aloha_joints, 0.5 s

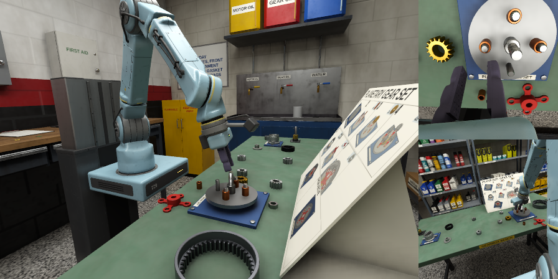R joints 32 25 12 116 2 29 133, 521 -154 86, 29 6 -96, 18 -98 -1, 28. Torso joints 495. Camera 698 -627 256, -42 88 -20, 90 42 -3
[0.557, 0.442, 0.216, 2.030, 0.035, 0.503, 2.321, 0.38, 0.495]

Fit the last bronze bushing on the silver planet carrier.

[0.841, 0.402, 0.474, 2.153, 0.014, 0.538, 1.904, 0.38, 0.495]
